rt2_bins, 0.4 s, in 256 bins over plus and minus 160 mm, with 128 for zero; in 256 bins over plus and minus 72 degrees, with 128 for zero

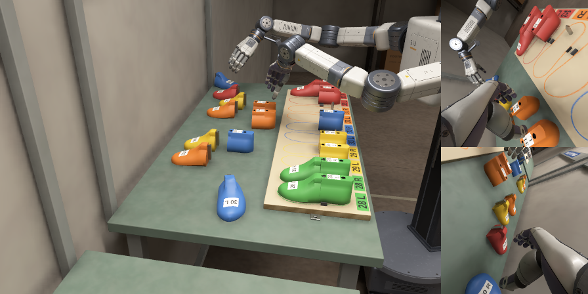R 690 -480 106, 45 -24 -86, 48 88 0, 83, tips 15 -2 124, 21 95 126, 4 95 125, -12 97 122, -27 96 107. L 621 -107 104, 33 -9 -94, 32 95 1, 64, tips 15 -7 124, 21 -86 126, 4 -86 126, -13 -87 122, -28 -89 109. Base. Camera 1012 1251 585, -12 -88 -45, -99 14 -2

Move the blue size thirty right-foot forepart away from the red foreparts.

0 156 64 114 121 116 108 35 128 128 128 128 128 128 128 128 128 128 128 128 128 128 128 145 96 112 128 128 117 85 128 128 128 128 128 128 128 128 128 128 128 128 128 128 128 128 128 128
